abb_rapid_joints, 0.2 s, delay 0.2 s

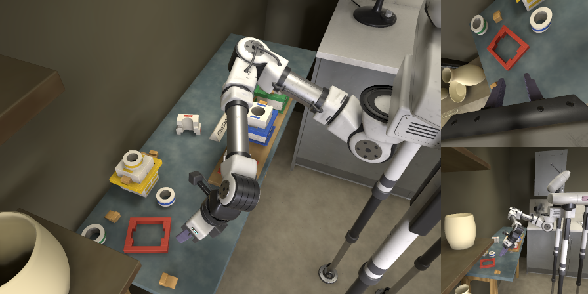R joints 10 108 -92 125 -108 85 132, 590 346 88, 51 13 -85, -16 -96 -25, 40. Torso joints 671. Base. Camera 356 678 830, 27 -61 -74, -92 -40 0
MoveAbsJ [9.6,108.4,-92.1,124.6,-107.6,84.6,131.5], vmax, fine, tool0;
g_MoveTo 39.9;
Set_torso [670.7];
Set_base [0.0,0.0,0.0];

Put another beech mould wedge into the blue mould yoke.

MoveAbsJ [-8.5,106.8,-102.0,111.8,-117.5,88.1,114.9], vmax, fine, tool0;
Set_torso [669.8];
Set_base [-0.1,0.0,0.0];
